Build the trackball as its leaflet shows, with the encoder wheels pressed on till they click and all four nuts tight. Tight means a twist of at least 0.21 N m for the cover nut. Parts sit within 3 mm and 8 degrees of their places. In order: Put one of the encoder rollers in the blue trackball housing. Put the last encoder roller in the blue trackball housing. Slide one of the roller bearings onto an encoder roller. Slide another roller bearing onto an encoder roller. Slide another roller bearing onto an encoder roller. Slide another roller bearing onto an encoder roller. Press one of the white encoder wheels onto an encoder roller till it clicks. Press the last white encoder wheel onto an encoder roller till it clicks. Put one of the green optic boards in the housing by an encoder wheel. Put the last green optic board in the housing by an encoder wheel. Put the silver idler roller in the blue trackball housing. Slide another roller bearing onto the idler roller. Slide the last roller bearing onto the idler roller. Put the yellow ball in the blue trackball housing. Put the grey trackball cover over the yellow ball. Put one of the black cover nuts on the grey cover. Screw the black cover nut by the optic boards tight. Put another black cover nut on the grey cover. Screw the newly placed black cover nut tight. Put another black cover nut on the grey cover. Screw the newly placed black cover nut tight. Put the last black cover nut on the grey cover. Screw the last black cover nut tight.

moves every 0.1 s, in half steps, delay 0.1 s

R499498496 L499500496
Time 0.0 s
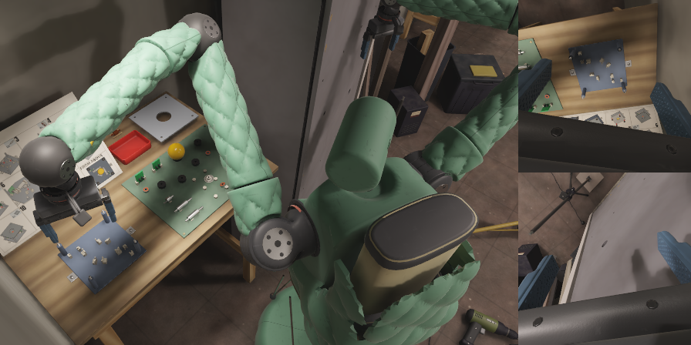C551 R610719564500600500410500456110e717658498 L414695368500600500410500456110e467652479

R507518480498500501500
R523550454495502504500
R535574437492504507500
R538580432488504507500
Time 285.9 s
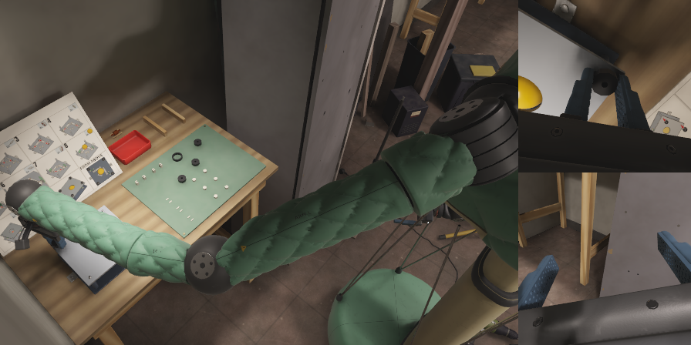C551 R635821474402514517511466593110e780731436 L369762396499600500417499556025e485691347

L502494500498542502500
hold
hold
L502494498500500500510
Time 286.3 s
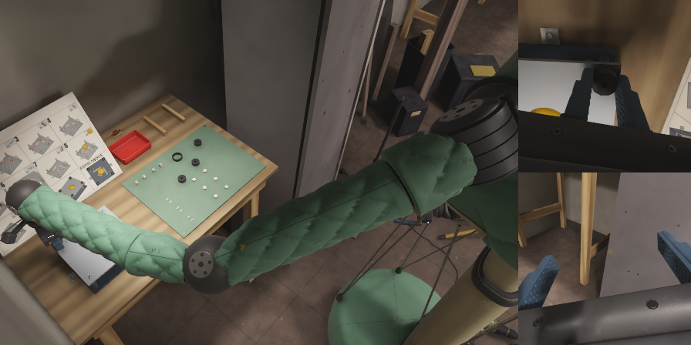C551 R635821474402514517511466593110e780731437 L369762396499600500437499578025e485690347

L502494500500500500508
hold
hold
L504496498498492502500
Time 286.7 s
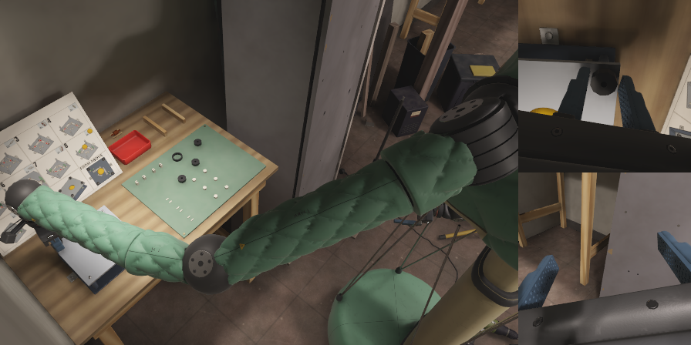C551 R635821474402514517511466593110e780731436 L369762396499600500437499578033e485690347

L504496500500454502500
L504496500500412500500
L504496500500392500500
L504496500502386500500e501508516
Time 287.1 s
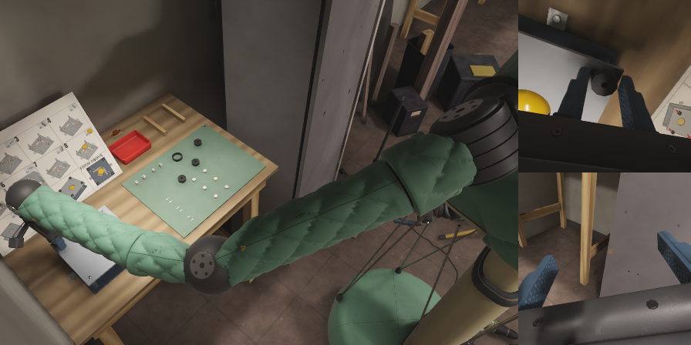C551 R635821474402514517511466593110e780731436 L369762396499600500406499535033e486692348

L504496500502388502500
L502494500500388500500
L504496500500384500500
L504494500500386500500
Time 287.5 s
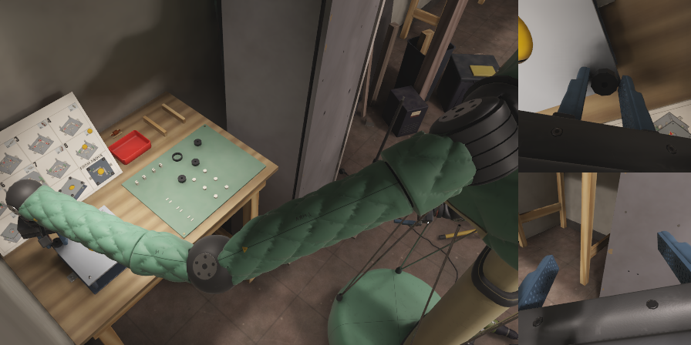C551 R635821474402514517511466593110e780731436 L369762396499600500411499454033e486695349

L504496500502386502500
L504496500502390502500
L504496500500388500500
L502494500500388500500
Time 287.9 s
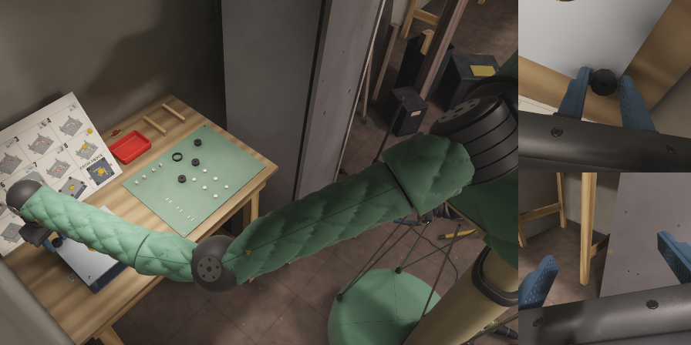C551 R635821474402514517511466593110e780731436 L369762396499600500474499403033e488698352

L502496500500386500500
L504494500500386502500e501512520
L504496502502386502500
L504494498502388502500
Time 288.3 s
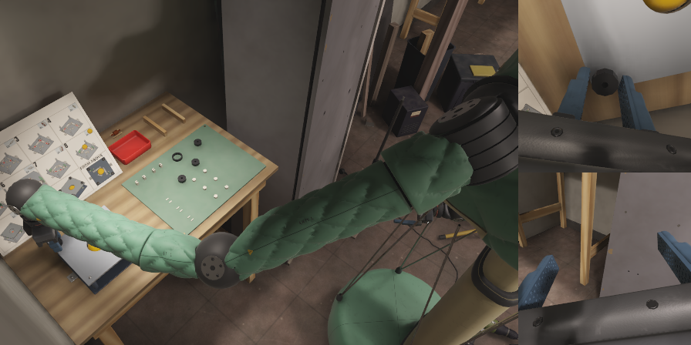C551 R635821474402514517511466593110e780731436 L369762396499600500555500417033e489702355

L504496498500390500500
L504496502500388500500
L502496502500386500500
L504496500500388500500e502508526
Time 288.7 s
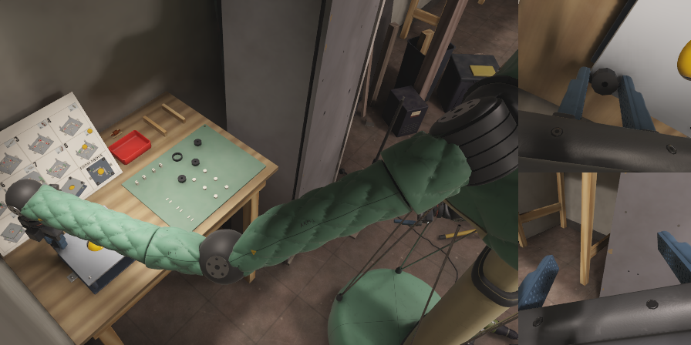C551 R635821474402514517511466593110e780731436 L369762396500600500599500485033e491706360

L504496500500388502500
L504496498500394502500
L504496502500436502500
L502494500500474500500
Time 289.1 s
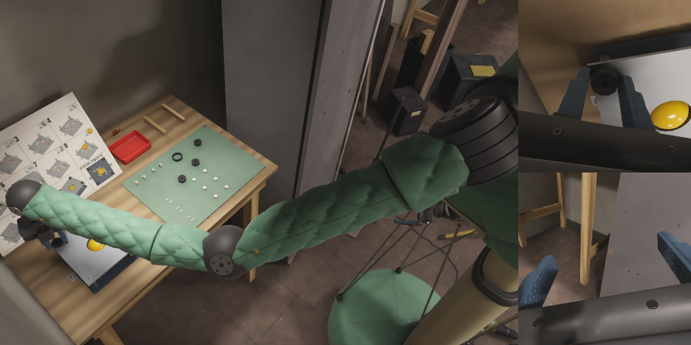C551 R635821474402514517511466593110e780731436 L369762396499600500586501551033e492709364

hold
L504496500500500500467
L504496500
hold
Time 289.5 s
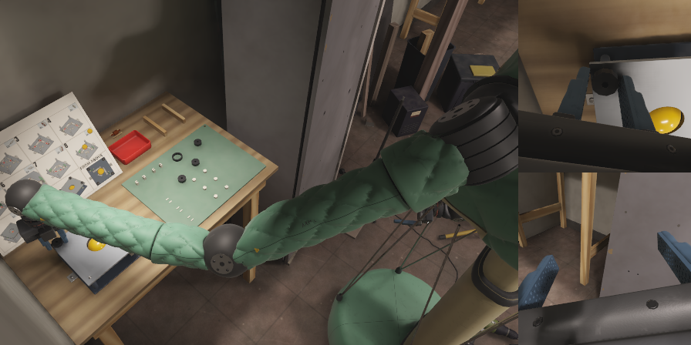C551 R635821474402514517511466593110e780731436 L369762396499600500585501553032e492709364

hold
hold
hold
L502494500500508500500
L502494500500546500500
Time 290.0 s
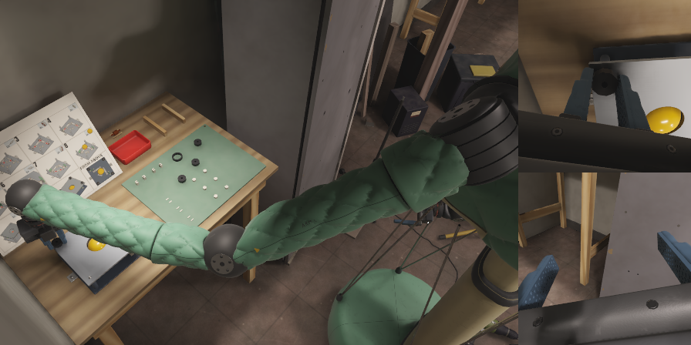C551 R635821474402514517511466593110e780731436 L369762396500600500585501553026e492709364

L502494500500588500500
L502494500498608500500
L502494500498614500500
L502494500500614500500
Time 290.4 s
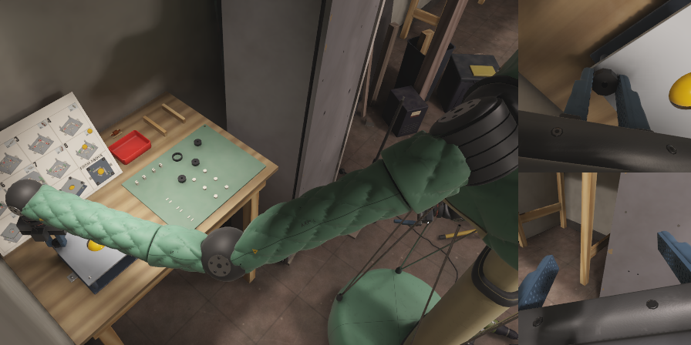C551 R635821474402514517511466593110e780731436 L369762396499600499598501481026e491706360

L502494500500614500500e489476481
L504494500498612500500
L504494500498612500500
L504494500498614500500
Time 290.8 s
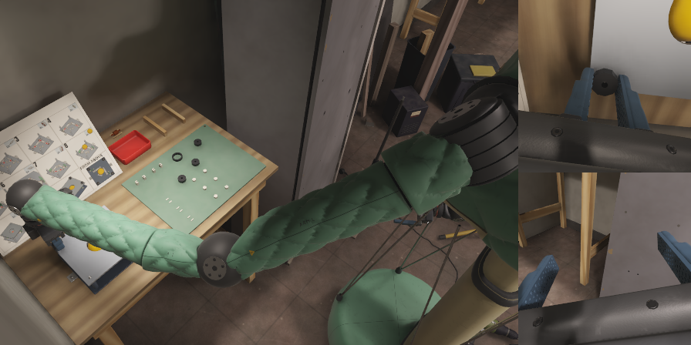C551 R635821474402514517511466593110e780731436 L369762396499600500552500415025e489702355

L504494500498614500500
L504494500498614500500
L504494500498614500500
L504494500498612500500
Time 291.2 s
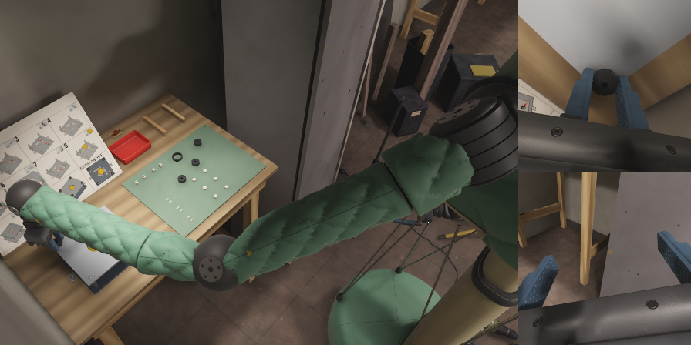C551 R635821474402514517511466593110e780731437 L369762396499600500472500404025e488699352

L504494500498612500500
L504494500496614500500
L502494500498618500500
L502494500500620500500
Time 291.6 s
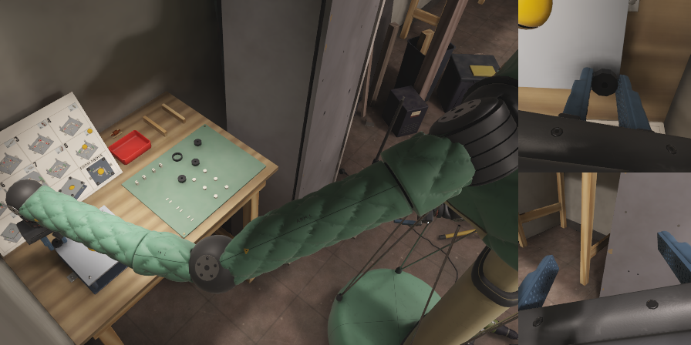C551 R635821474402514517511466593110e780731436 L369762396499600500410499455028e486695350

L504494498500616500500e492478494
L504494498498616502500
L502494500498616502500
L502494500498616500500
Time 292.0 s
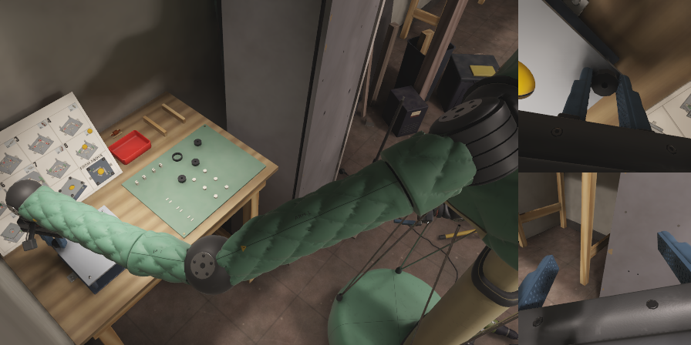C551 R635821474402514517511466593110e780731436 L369762396499600500407499536028e485691347

L504494500500610500500
L502494500500570500500
hold
hold
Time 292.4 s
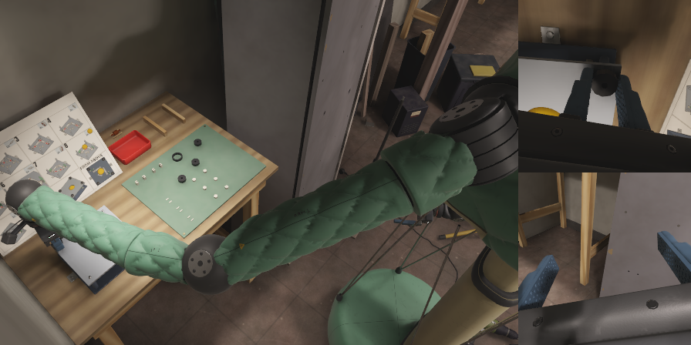C551 R635821474402514517511466593110e780731436 L369762396499600500436500577026e485690347

L504494500
L504494500500510502500
L504494500500538500500
L504494500500564500500
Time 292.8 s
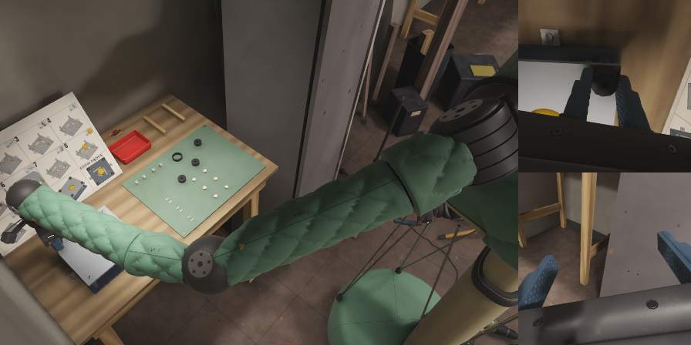C551 R635821474402514517511466593110e780731436 L369762396499600500444500583027e485690346

L504494500500550500500
L504494500500522500500
hold
hold
